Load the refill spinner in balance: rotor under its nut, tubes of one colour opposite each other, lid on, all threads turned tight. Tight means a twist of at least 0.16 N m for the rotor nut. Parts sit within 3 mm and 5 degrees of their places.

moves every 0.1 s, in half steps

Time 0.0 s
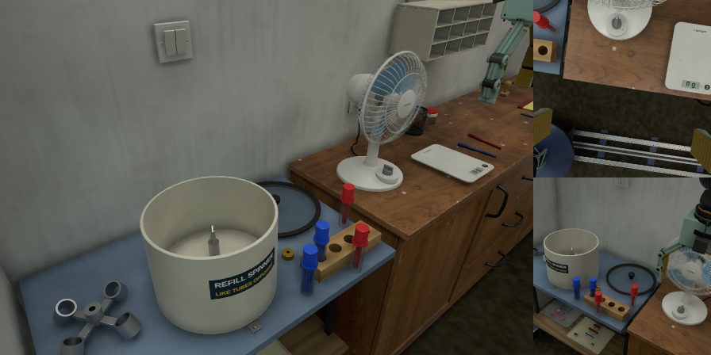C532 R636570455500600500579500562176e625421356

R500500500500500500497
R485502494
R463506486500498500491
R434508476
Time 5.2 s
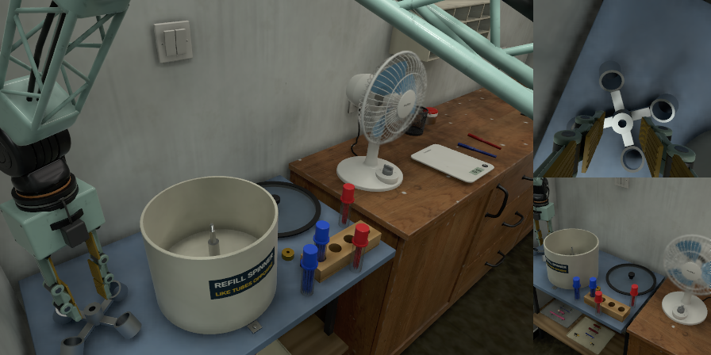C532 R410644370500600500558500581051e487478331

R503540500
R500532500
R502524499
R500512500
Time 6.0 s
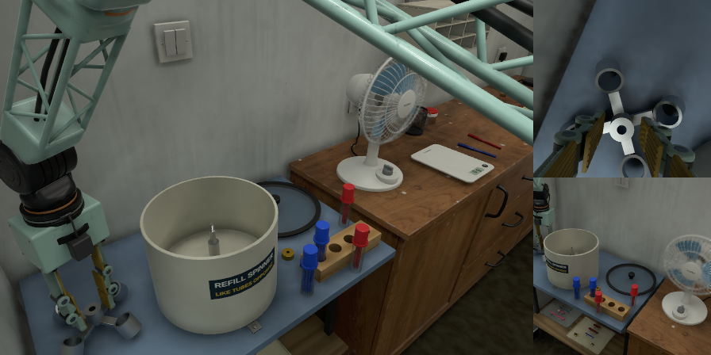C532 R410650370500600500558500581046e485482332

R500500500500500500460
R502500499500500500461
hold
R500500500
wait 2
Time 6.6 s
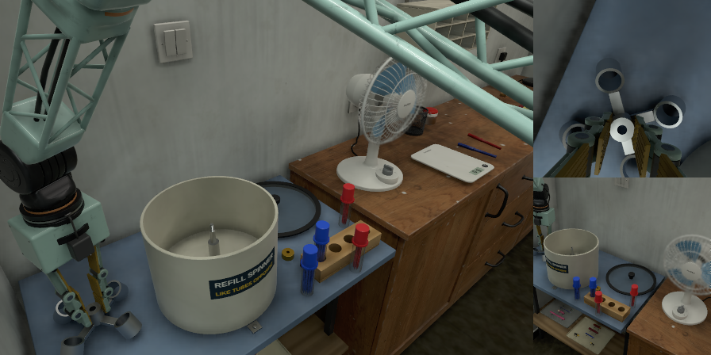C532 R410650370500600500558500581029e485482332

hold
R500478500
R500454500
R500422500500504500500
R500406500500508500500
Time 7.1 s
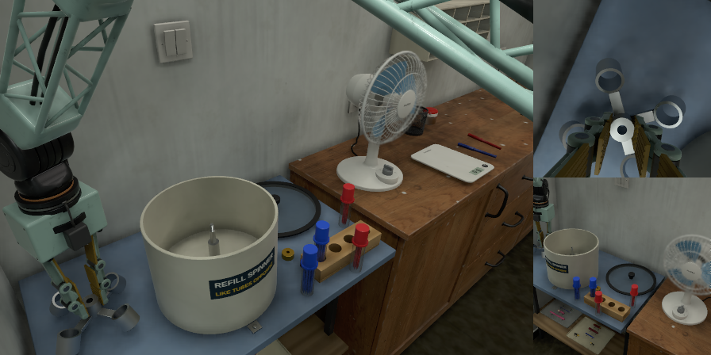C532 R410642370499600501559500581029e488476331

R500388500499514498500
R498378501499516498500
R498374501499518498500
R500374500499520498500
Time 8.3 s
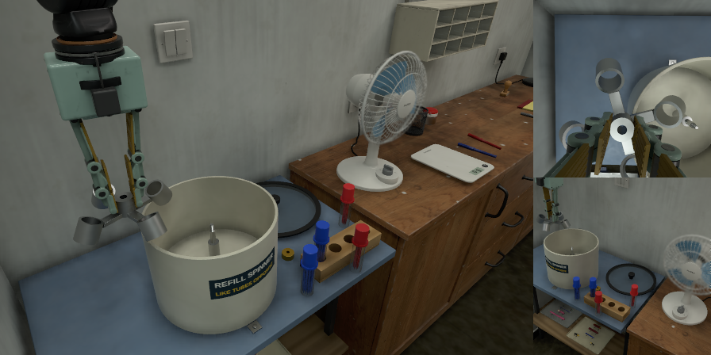C532 R437590383498600500587502549029e520439329

R612498553499520496500
R611500554500520497500
R607514553500522497500
R599528546501522494500
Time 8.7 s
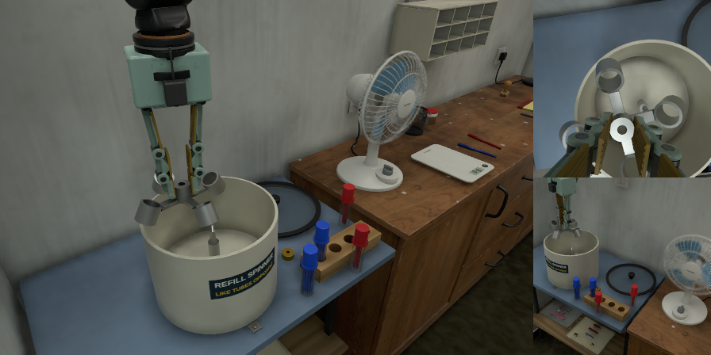C532 R457591393498600500593502537029e533433335

R562554529501518494500
R523574512502512496500
R501570502502506496500
R497546500
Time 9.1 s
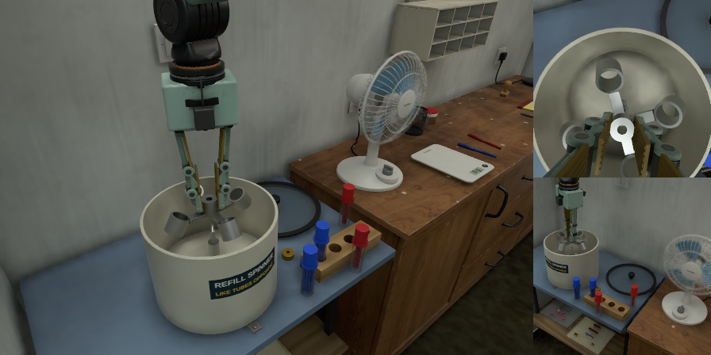C532 R468605398500600499597500525029e532438342

R499518498
hold
hold
hold
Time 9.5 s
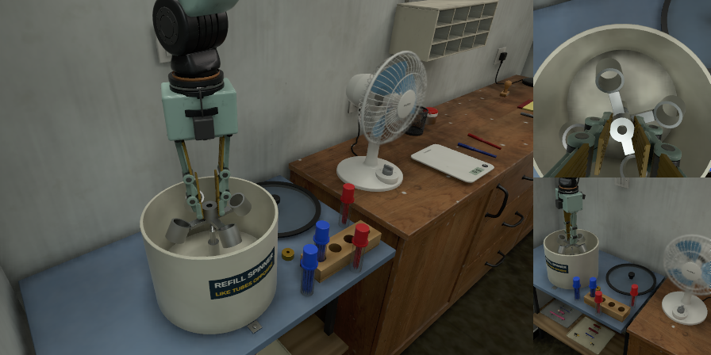C532 R468607398500600500597500526029e531439342

hold
R502508499
R503518500
R503524500
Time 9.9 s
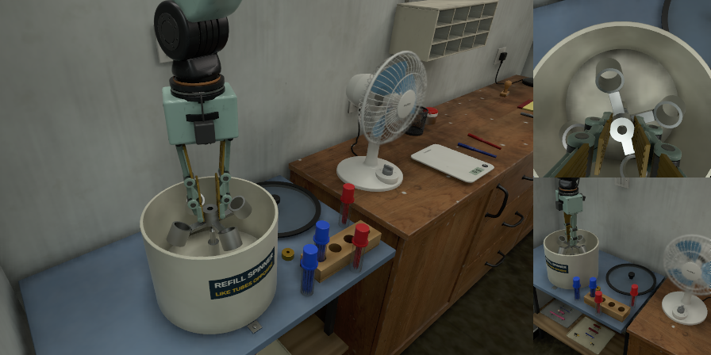C532 R469610398500600500597500526029e530440343

R502522499
R502522499
R500522500
R500522500
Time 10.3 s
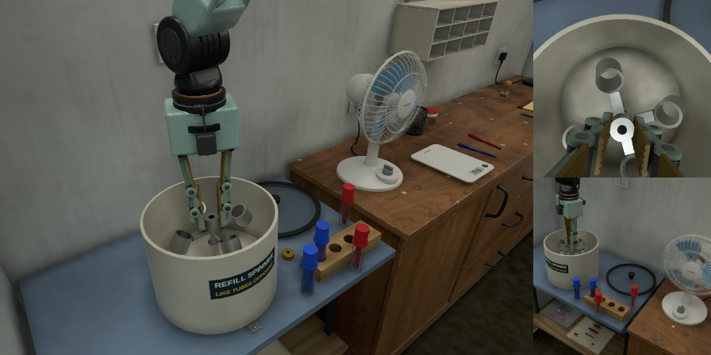C532 R469615398500600500597500526029e528442345

R500522500
R502526499
R502526499
R500526500
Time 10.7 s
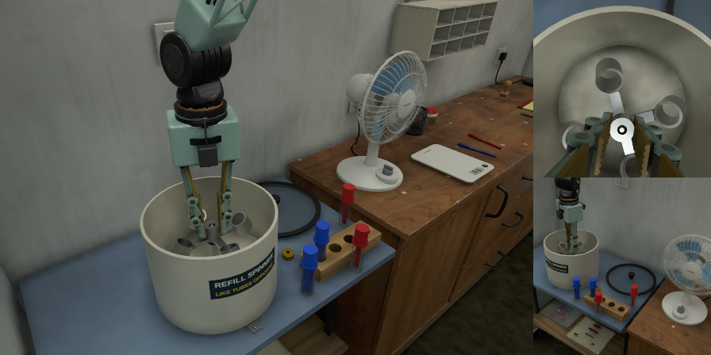C532 R469620398500600500597500526029e527445346

R500522500
R502512499
R502502499
hold
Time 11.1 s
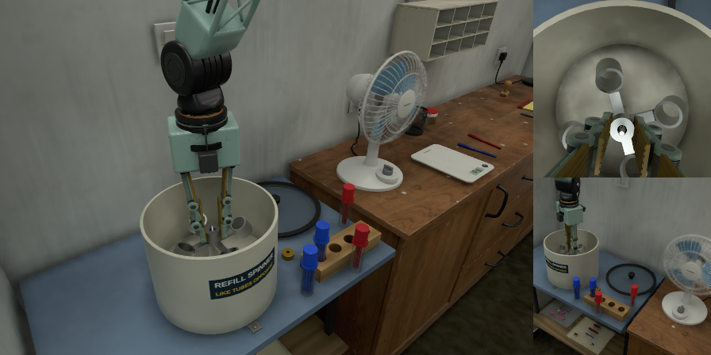C532 R469623398500600500597500526029e525447347

hold
R502502499500500500519
hold
hold
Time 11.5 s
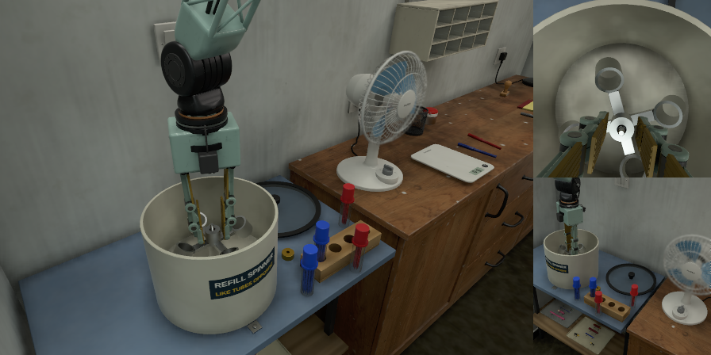C532 R469623398500600500597500526047e525447348

hold
R500498500
hold
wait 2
R500478500
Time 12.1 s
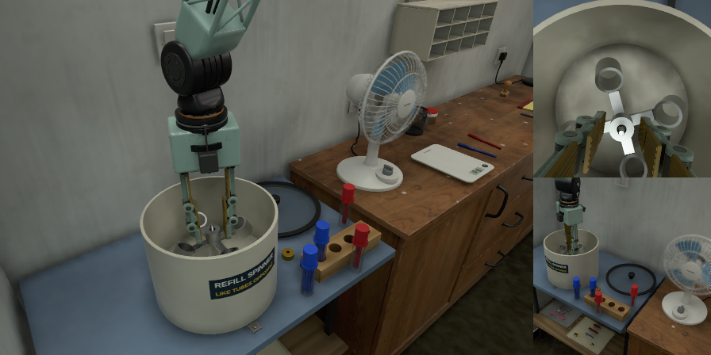C532 R469623398500600500597500526048e525447348

R500452500500496500500
R500422500497484500500
R501412502494470499497
R509420508490452500497
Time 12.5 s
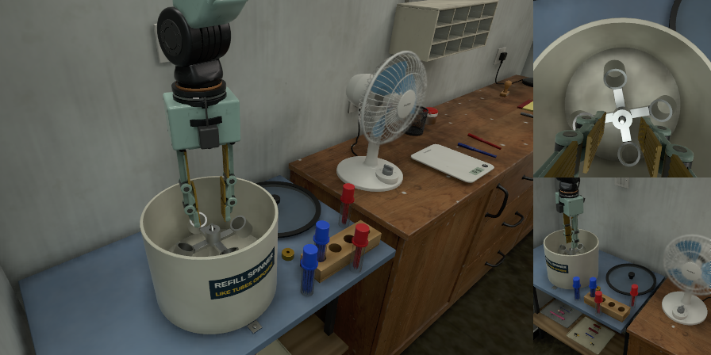C532 R469609398500600499593501536048e531440343

R523436512487438500500
R537460524486434501500
R549474529485434504500
R559486538487436506500
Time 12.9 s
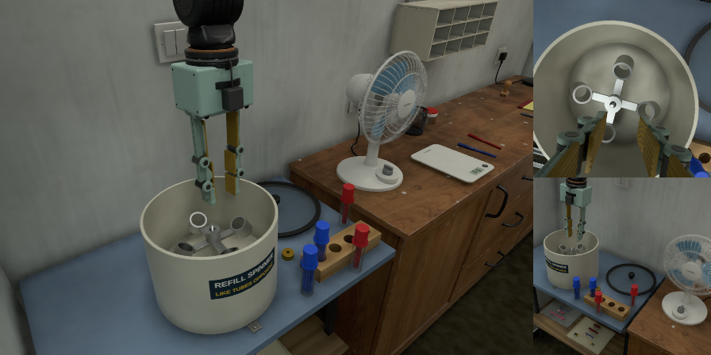C532 R476598402500600491567507574045e538437346

R564494541487436506500
R568498540486438508500
R571500543486438508500
R571500543488436510500
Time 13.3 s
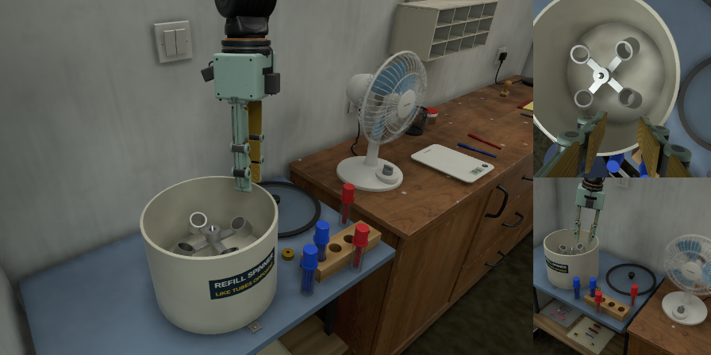C532 R490597411500598481526518595045e546438355

R568506543489436512500
R565512540487436513500
R559522535487434516500
R549534529487432516500
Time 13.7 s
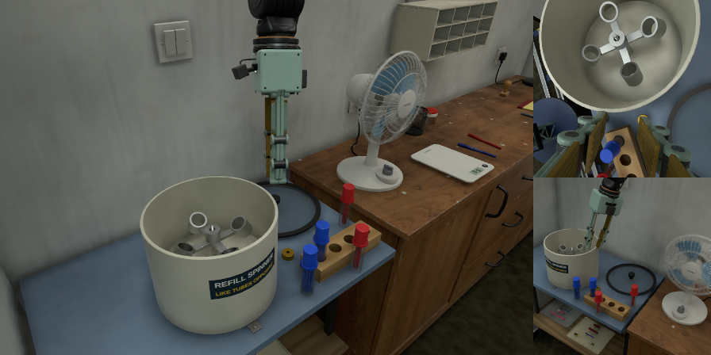C532 R503600419500596472477527594045e552443366

R539546523488432517500
R528558519488434520500
R519570511488434523500
R511578507487434526500
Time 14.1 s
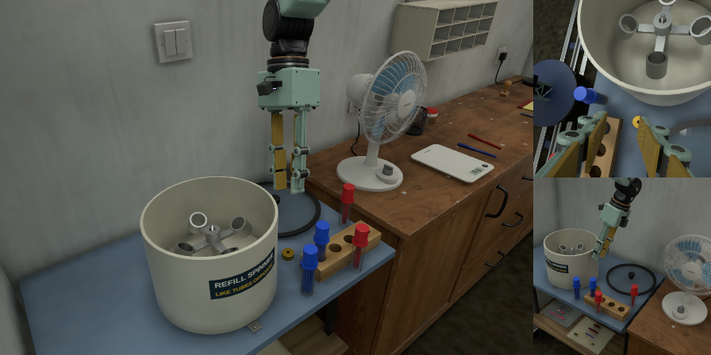C532 R510611423502593464432528568045e552454377

R504588502487436526500
R501592502489438527500
R499592498488438530500
R499588498488440530500
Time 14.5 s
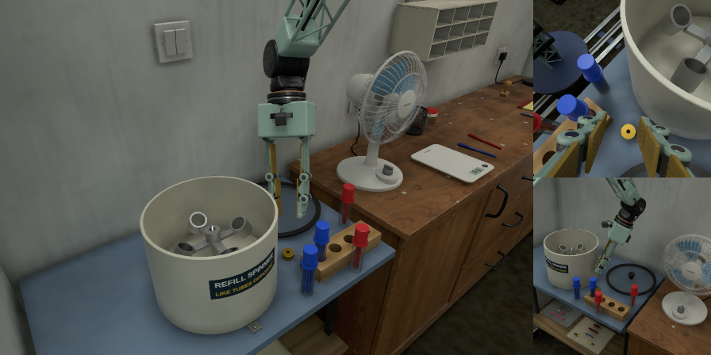C532 R510628423503590456407518532045e548470388

R502586499490448529500
R500576500493460523500
R500558500499478514500
R500538500501492507500
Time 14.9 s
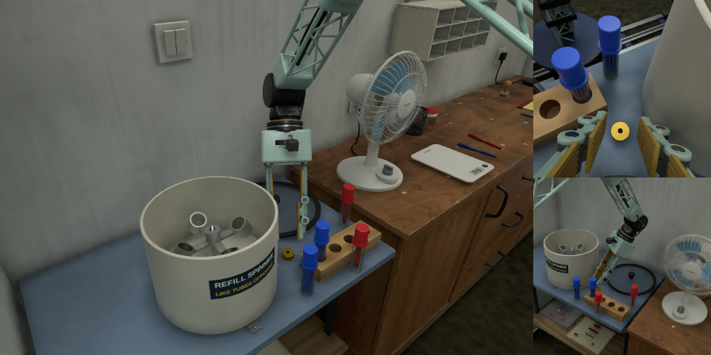C532 R510646423503586449400501496045e545485396

R502516499
hold
hold
R500500500502500499500
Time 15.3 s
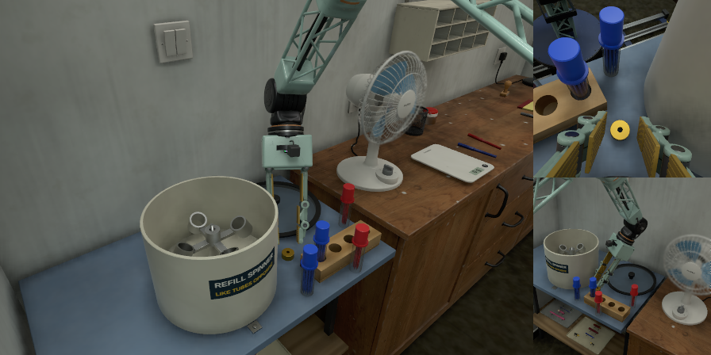C532 R510648423502586450400500495045e546486397

hold
hold
R500518500
R502538499
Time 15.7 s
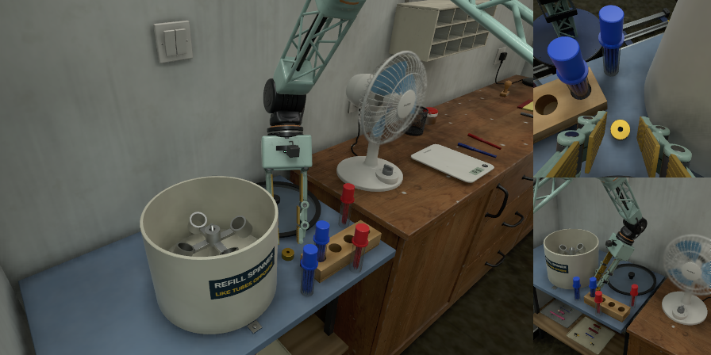C532 R510649423503587450400500495045e545487397

R502548499
R502538499
R500520500
R500508500
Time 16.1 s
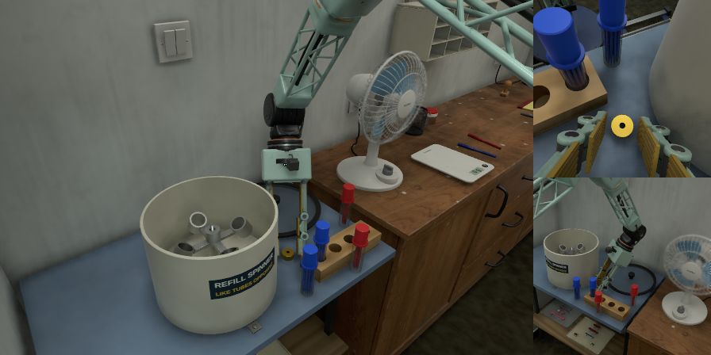C532 R511657423503586450400501495045e544493399

hold
R500500500501500502460
R500500500500500500460
R500498500500500500460
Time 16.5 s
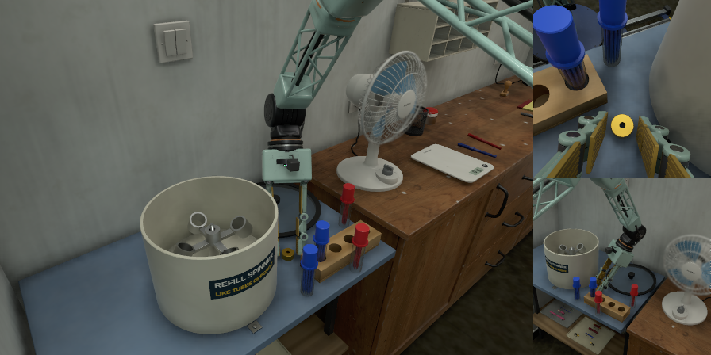C532 R511657423503587450400500495038e544492399

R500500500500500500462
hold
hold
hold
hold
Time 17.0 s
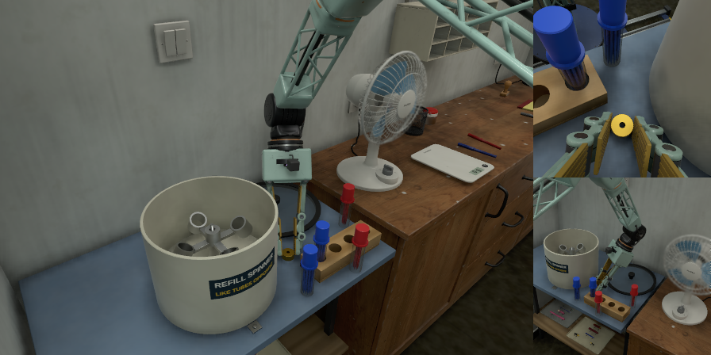C532 R511657423503587450400500495031e544492399

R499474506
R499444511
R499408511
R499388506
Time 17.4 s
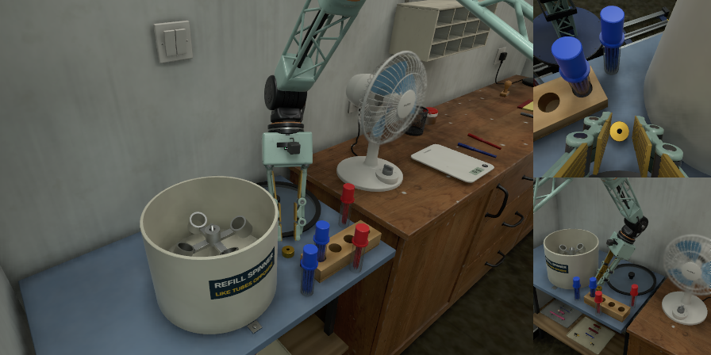C532 R510644425502587451400500495030e546485396

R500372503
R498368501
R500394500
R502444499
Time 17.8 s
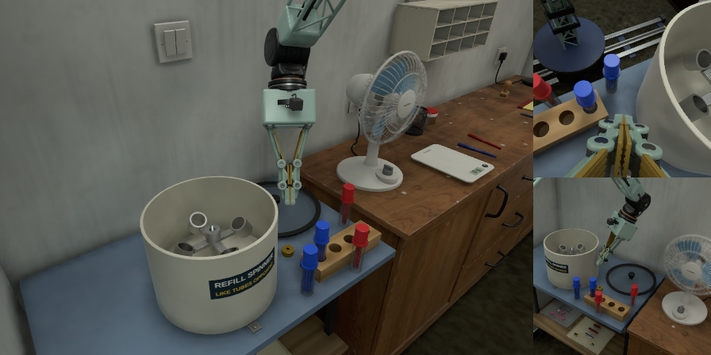C532 R511621425502588452400500495000e550468388

hold
hold
hold
R500522500503502500518
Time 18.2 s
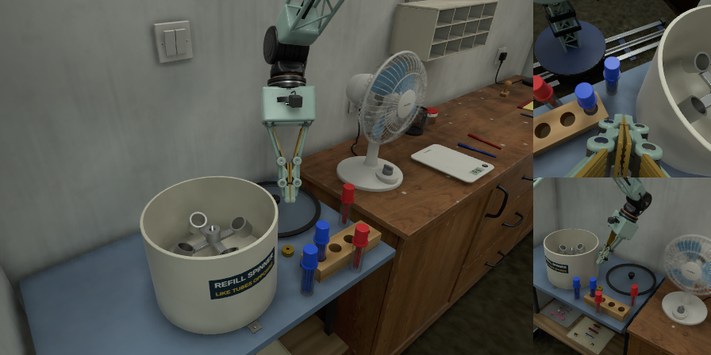C532 R510619425502587451400500495000e550468388

R502548499508504501540
R502578499513506500540
R502594499517508499540
R502596499518508501537
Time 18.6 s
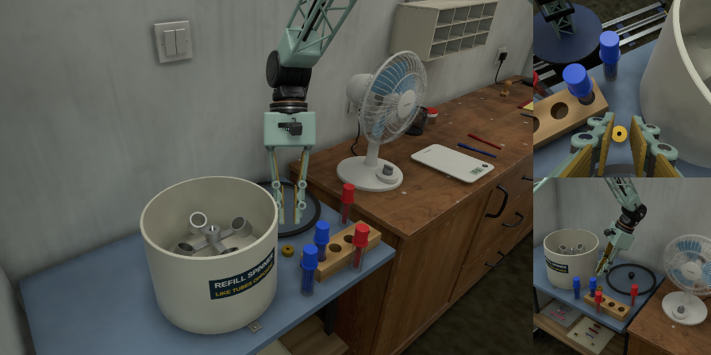C532 R511636424501591458400501500031e549472390

R502582499518508501500
R501560502514506501500
R500538500511504501500
R502516499
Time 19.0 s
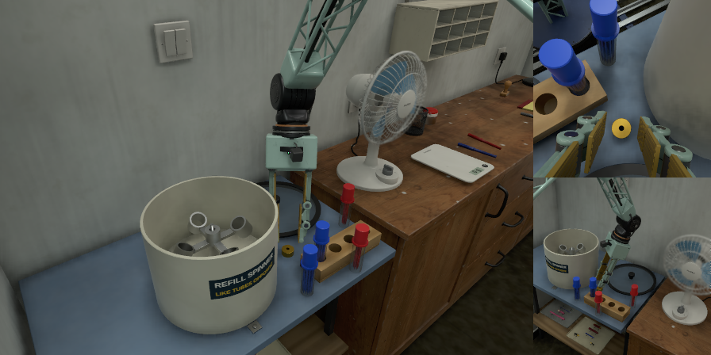C532 R511648424499594465400500504046e547475391

R500504500
hold
hold
R500520500
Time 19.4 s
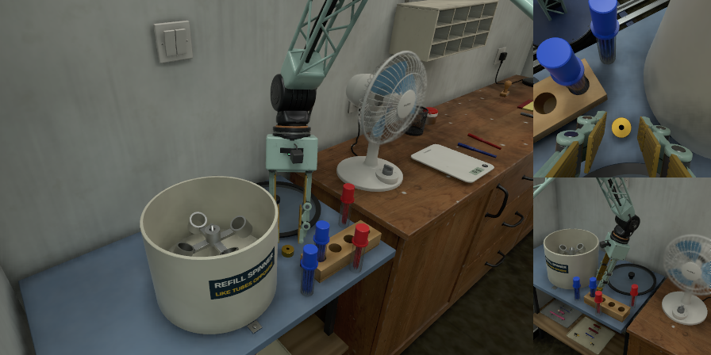C532 R511648425499594466400500504046e547475391

R500538500
R500546500
R500538500
R498522501
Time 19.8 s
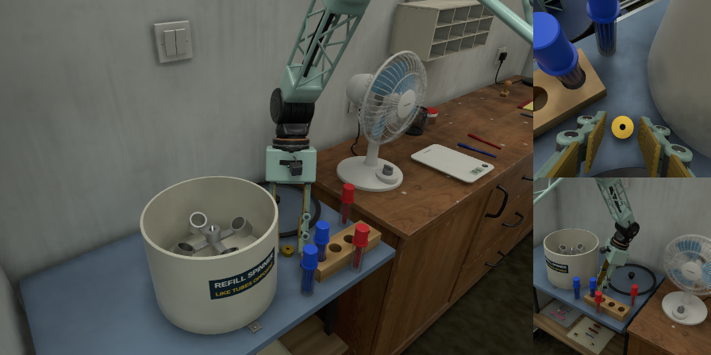C532 R511657425499594465400500504046e545481393

hold
hold
R500500500500500500460
R500500500500500500460
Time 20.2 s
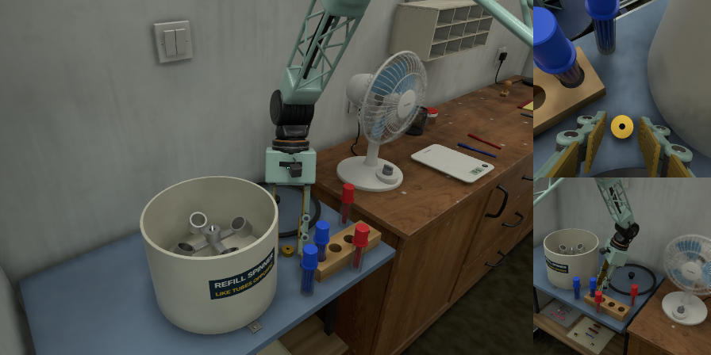C532 R511657425499594465400500504045e545481394

R500500500500500500460
R500500500500500500460
hold
R500500500
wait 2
